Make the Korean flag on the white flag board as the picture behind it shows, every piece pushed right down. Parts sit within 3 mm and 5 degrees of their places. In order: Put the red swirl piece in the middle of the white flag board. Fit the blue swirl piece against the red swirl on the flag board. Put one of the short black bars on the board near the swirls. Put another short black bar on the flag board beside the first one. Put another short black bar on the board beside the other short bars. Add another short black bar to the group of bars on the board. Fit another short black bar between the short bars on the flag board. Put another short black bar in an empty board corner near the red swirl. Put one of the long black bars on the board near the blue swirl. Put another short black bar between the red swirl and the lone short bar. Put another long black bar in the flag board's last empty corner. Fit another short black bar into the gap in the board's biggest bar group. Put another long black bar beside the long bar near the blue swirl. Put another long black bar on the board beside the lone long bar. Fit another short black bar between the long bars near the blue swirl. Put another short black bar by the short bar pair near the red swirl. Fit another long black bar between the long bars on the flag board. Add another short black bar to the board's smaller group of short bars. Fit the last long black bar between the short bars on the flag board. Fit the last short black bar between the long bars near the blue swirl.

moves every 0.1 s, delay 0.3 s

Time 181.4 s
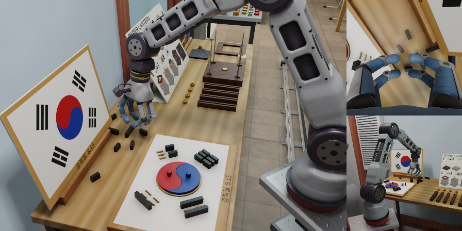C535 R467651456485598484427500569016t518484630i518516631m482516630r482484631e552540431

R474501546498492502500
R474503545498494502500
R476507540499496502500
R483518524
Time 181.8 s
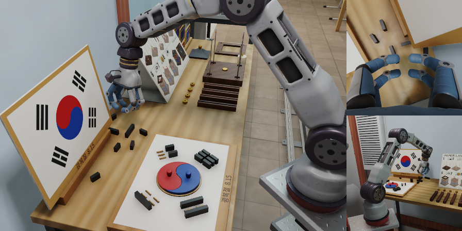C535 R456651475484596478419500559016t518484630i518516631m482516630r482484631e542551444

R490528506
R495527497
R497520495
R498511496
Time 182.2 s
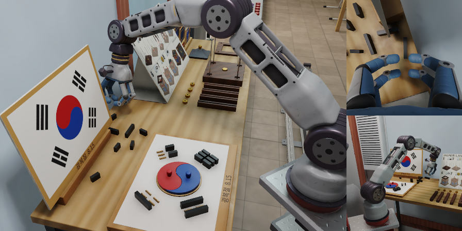C535 R447656489484596476416500555016t518484630i518516631m482516630r482484631e533564455

R499506498
hold
hold
hold
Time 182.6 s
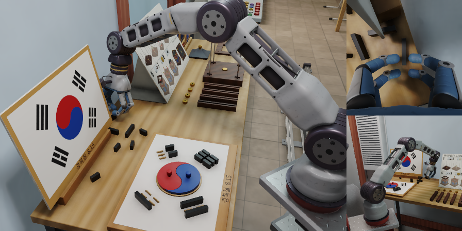C535 R446663487484596476416499555016t518484630i518516631m482516630r482484631e530568455

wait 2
R500504500
R499508500500501500500t500502500i500498499m500499500r500502499
R499509500t500506500i500494499m500495500r500506499
R500506500
Ri500495500m500495500r500505500
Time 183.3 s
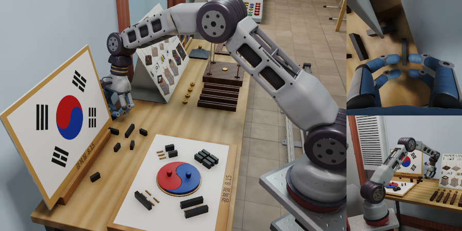C535 R446665487484596476416499555016t518484630i518516631m482516630r482484631e530568455

Rt500503500i500495500m500495500r500505500
Rt500498500i500500501m500495500r500505500
Ri500501500m500495500r500505500
Rt500499500i500499499m500498500r500501500
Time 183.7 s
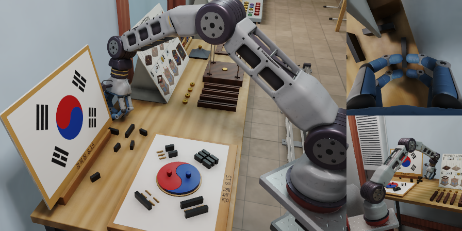C535 R446667487483596476417499556006t518490630i518511631m482511630r482490630e530569456

Rt500503499i500496498m500498498r500502498
Rt500505498i500493497m500496497r500504497
R500499500t500501500i500500501m500498500r500502500
R500496500i500499500m500499500r500501500
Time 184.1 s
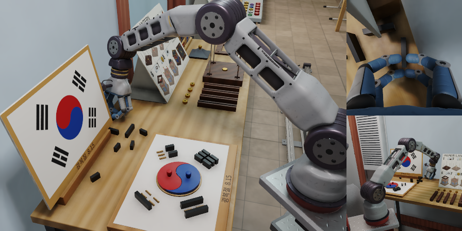C535 R446667487483596476417499556007t518488630i518511631m482507631r482493631e530569456

R500491500t500503498i500495497m500496498r500504498
R502478500500498500500r500505496
R506466499500495500500t500504498i500494497m500494497r500506497
R518463495499489499500
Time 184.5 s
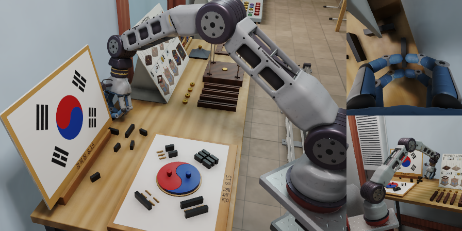C535 R446666487483596476417499556005t518490630i518510631m482507631r482494631e530569456

R529468489499483499500
R531481474500480500500
R527493458500479500500i500494496r500505497
R522500449500479499500
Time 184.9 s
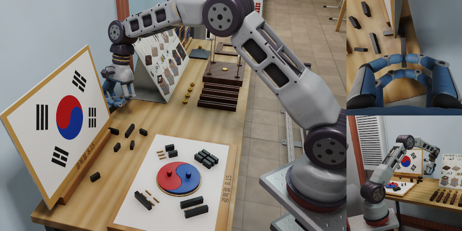C535 R451652485487596474411500546005t518490631i518510631m482506630r482494630e534563454

R519500448500479499500
R516500447500479500500
R515500446499479500500
R514500446499479499500
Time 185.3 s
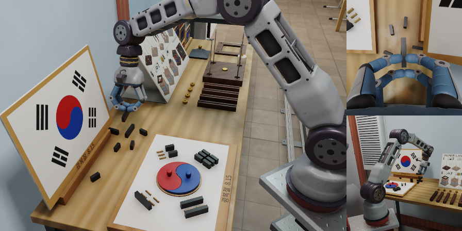C535 R462649468495596472401500517005t518490631i518510631m482506630r482494630e541552445

R514500446500480499500
R513499445500480500500
R513499445499479500500
R512500445499479499500
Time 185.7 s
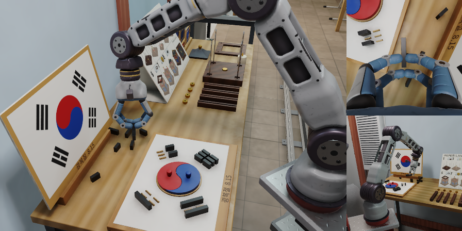C535 R469649444504596471401500485005t518490631i518510631m482506630r482494630e544546434

R512501446500480499500
R512503446500480500500
R512506448499481500500
R510511455499485500500
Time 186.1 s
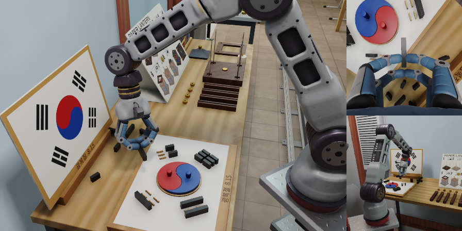C535 R474649421513596474410500456005t518490631i518510631m482506630r482494630e547542423

R508516463499491500500
R505518476500496500500
R503517488
R501511496
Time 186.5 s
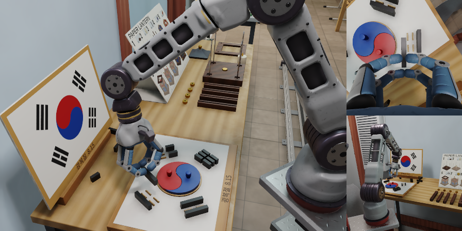C535 R479653400519596478424500435005t518490631i518510631m482506630r482494630e547541413

R500505499499500500500
R500502500
hold
hold
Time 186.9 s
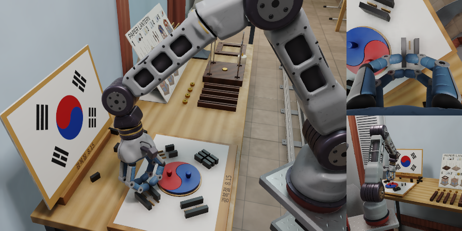C535 R480659395519596479425500434005t518490631i518510631m482506630r482494630e545542410

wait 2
R500501500
R500503500500499500500
R500505500
R501506500
R501505500
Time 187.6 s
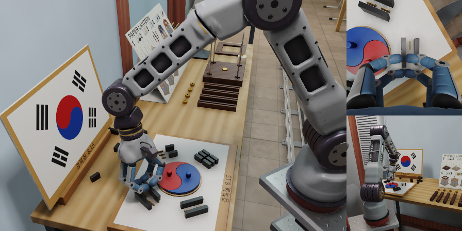C535 R480659395519596478425500434005t518490631i518510631m482506630r482494630e544543410

R500504500
R499503500
R499502500
R500502500
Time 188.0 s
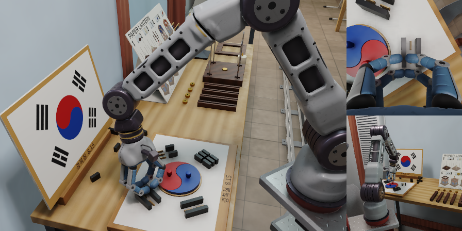C535 R481661395520596478426500433005t518490631i518510631m482506630r482494630e543543410

hold
R500500500
hold
hold
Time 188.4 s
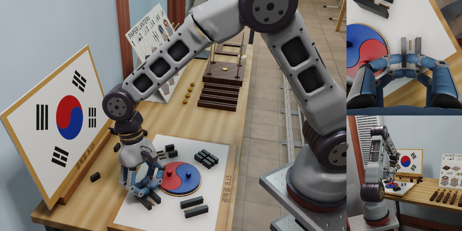C535 R480662395520596478426500433005t518490630i518510630m482506630r482494630e543544410

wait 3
Rt500503499i500495498m500496498r500504498
R500499500t500501499i500498499m500498499r500502499
Rt500499500i500501500m500501500r500499500
hold
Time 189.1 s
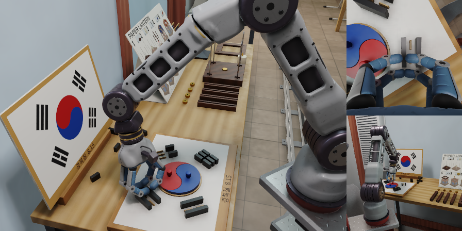C535 R480662395519596478426500433005t518490631i518510630m482506630r482494630e543544410

Rt500499500i500502500m500501500r500499500
Rt500497500i500504500m500505500r500495500
Rt500494500i500506500m500508500r500491500
Rt500495500
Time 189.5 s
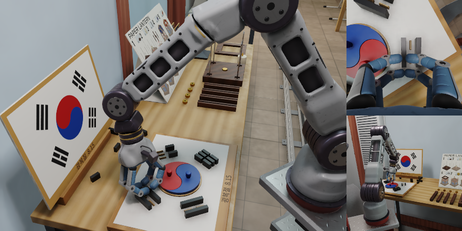C535 R480662395519596478426500433006t518489631i518511630m482508631r482493631e543544410

R500497501t500498500i500502500
R497494502
R487490505502499502500
R476488508504498503500t500499500i500501500m500501500r500499500
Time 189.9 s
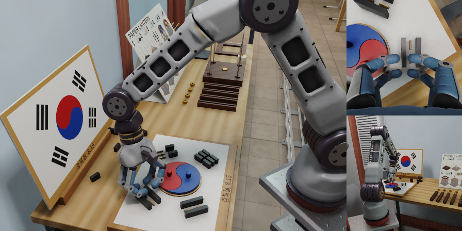C535 R480662395519596478426500433017t518484631i518516631m482515631r482485631e543544410

R465490511506497506500t500496500i500504500m500505500r500496500
R459495514508496508500t500492500i500508500m500508500r500492500
R457499515509496509500t500492500i500508500m500508500r500492500
R457502515509496509500
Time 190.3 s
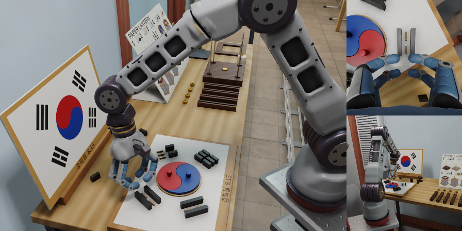C535 R473657398517597482427500432017t518484631i518516631m482516631r482484631e542544410

R461506514508496508500
R468508511506497507500
R479511508504498505500
R488512505
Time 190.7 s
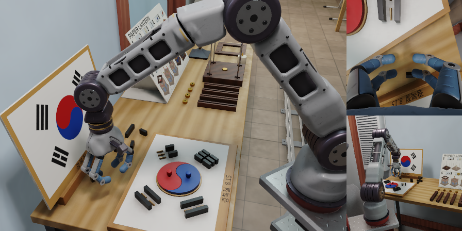C535 R455657405505600495431500427033t518475631i518524631m482524631r482476631e536549409

R495509502
R499505500
hold
hold
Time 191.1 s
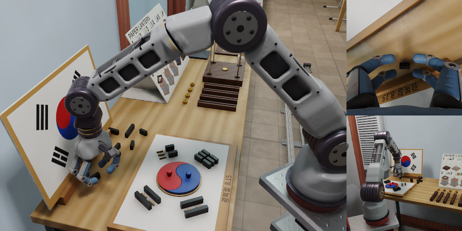C535 R446662408500600500433500426034t518475631i518525631m482524631r482475631e530554409

hold
R500500500
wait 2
R500504500500501500500
R500507500t500504500i500498500m500498500r500502500
R500507500500501500500t500507500i500495500m500495500r500505500
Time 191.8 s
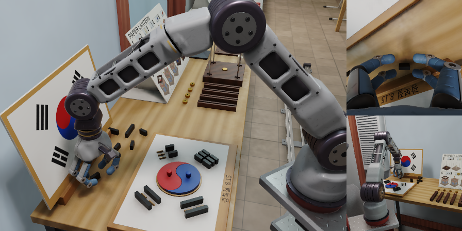C535 R446663408500600500433500426034t518475631i518525631m482525631r482475631e530554409

R500505500m500495500r500505500
Ri500495500m500495500r500505500
Ri500495500m500495500r500505500
Rt500501500i500495500m500495500r500505500
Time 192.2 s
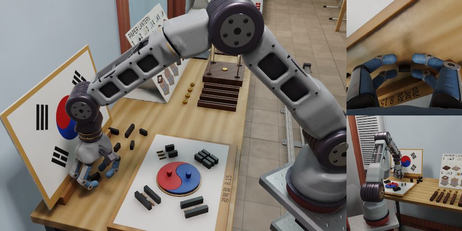C535 R446665408500600500432500427027t518480631i518522631m482522631r482478631e529555409

Rt500502500m500500499r500500499
Rt500498500i500499500m500498499r500502499
Rt500500499i500497498m500495497r500505497
Rt500501498i500496497m500493497r500507497
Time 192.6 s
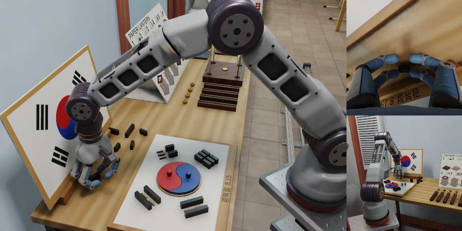C535 R446665408500600500432500427018t518482631i518517631m482519632r482481632e529555409

hold
R500497500i500498499
R501492499
R508481496500502500500
R517473491500504500500
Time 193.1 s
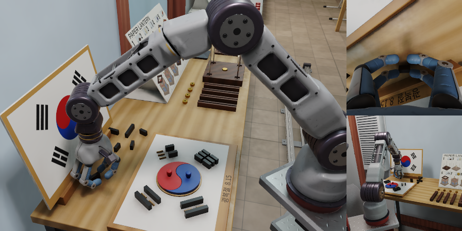C535 R446665408500600500432500427013t518483629i518512628m482519631r482481631e529555409

R529474484500507500500
R540481479500510499500
R546488476500511500500
R547494476500512500500
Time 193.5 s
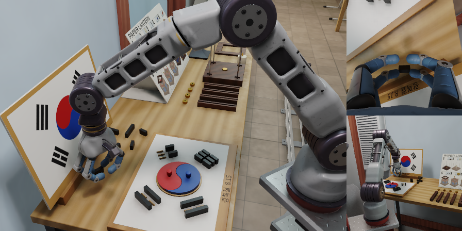C535 R451657405499600500429500429013t518484629i518512628m482519631r482481631e534551408

R548498475500512499500
R548499475500512499500
R547499475500511499500
R547500475500511499500
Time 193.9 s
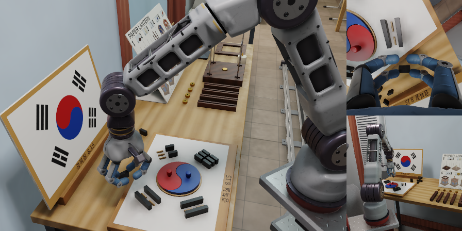C535 R471653395499600500418500442013t518484629i518512628m482519631r482481631e549540405

R547501475500512500500
R546501476499511500500
R542503479499508499500
R534505483500505499500
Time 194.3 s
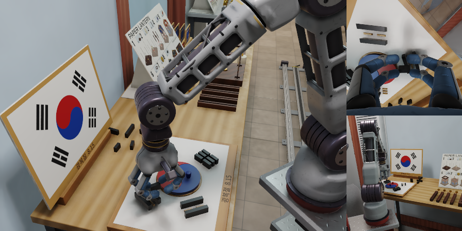C535 R491652384500600501410500457013t518484629i518512628m482519631r482481631e563533402

R521509489
R510513495
R503511499
R500505500
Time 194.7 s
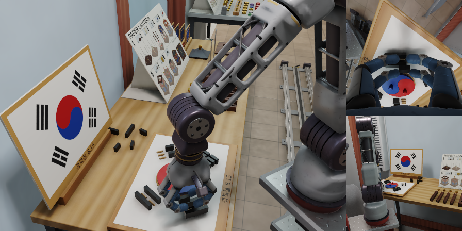C535 R507654375500600501406500467013t518484629i518512628m482519631r482481631e574530400

hold
R500501500
hold
hold
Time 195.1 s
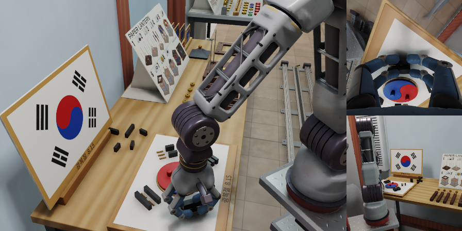C535 R509658375500600500406500467013t518484629i518512628m482519631r482481631e573530399

hold
R500501500
R500503499
R500504499
R500505499
R500505500
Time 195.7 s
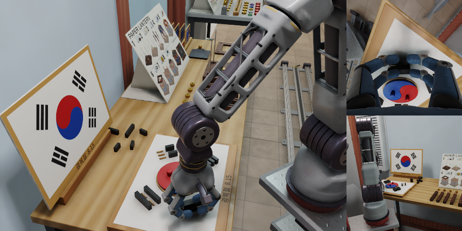C535 R509658375500600500406500467013t518484629i518512628m482519631r482481631e573530399

R500504500
R500503500
R500503500
hold
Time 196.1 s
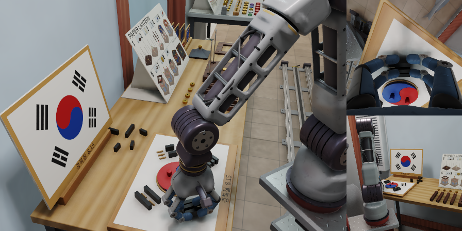C535 R509660374500600500406500467013t518484629i518512628m482519631r482481631e572531398

R500500500
hold
hold
hold
